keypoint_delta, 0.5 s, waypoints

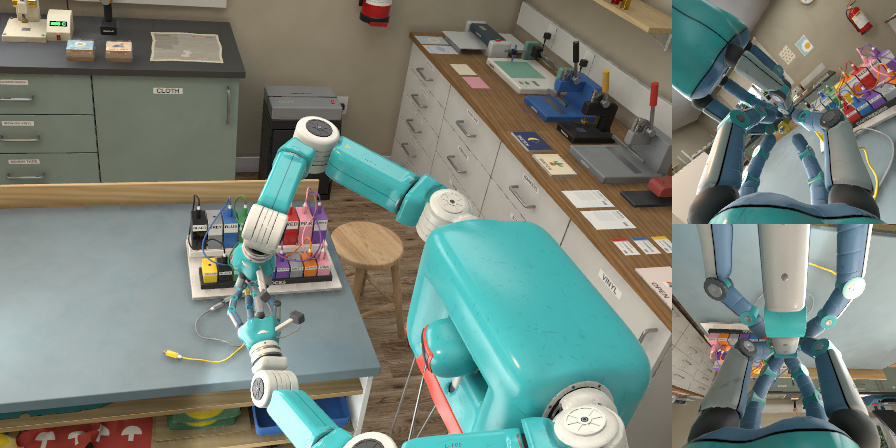R -71 891 1071, -14 91 40, -87 -30 39, 8, tips 0 -12 123, 14 0 123, 0 9 121, -8 0 121. L -63 906 1042, -32 -25 92, 94 1 33, 30, tips 0 21 123, 21 0 123, 0 -22 123, -22 0 123. Base. Camera 1123, 7 56 82, 99 -12 0

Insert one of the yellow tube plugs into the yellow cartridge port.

R500501498494498503507503497t500508496i486500493m500492495r508500496 L501499502475500491522500506t500492500i491500500m500509500r509500500 B500500500
